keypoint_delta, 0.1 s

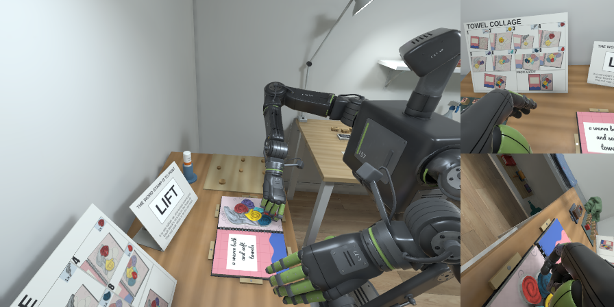R 153 589 577, -27 96 -9, 16 -5 -99, 29, tips 16 16 107, 16 78 108, 7 44 74, -10 41 65, -22 39 59. L 143 395 264, -17 88 44, 93 -1 37, 96, tips 15 12 123, 21 -106 124, 4 -106 125, -13 -107 122, -28 -104 102. Base. Camera 1454, 2 52 85, 100 -3 0

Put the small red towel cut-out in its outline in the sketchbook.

R498486507508501498503501506t499500500i500500500m500500500r500499500l500500500 Lt500500500i500500500m500500500
